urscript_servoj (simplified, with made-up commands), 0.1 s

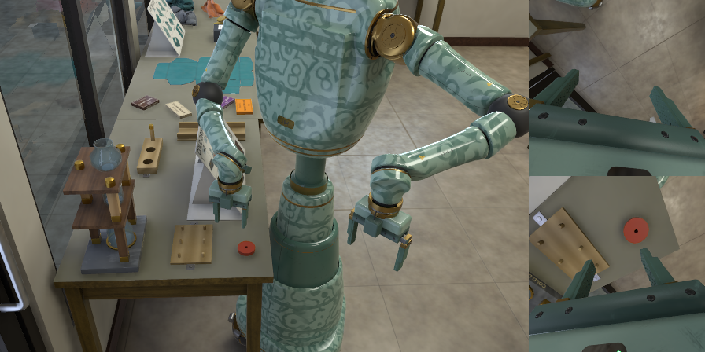R joints 31 10 -69 80 63 -101 67, 338 -27 120, 0 0 -100, -44 90 0, 70. L joints 28 78 -48 112 98 -90 58, 330 420 290, 0 0 -100, 0 100 0, 110. Torso joints 567. Base. Camera 1099 753 1051, -62 -53 -58, -67 74 3
right: servoj([0.5389, 0.1766, -1.2061, 1.4014, 1.0988, -1.7653, 1.1729])
right: rq_move(92)
left: servoj([0.4813, 1.3617, -0.8427, 1.9550, 1.7121, -1.5642, 1.0174])
left: rq_move(0)
set_torso([0.567])
set_base([0.000, 0.000, 0.0000])

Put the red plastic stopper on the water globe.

right: servoj([0.5164, 0.1037, -1.2813, 1.2564, 1.0010, -1.6003, 0.9724])
set_base([0.000, 0.000, -0.0001])
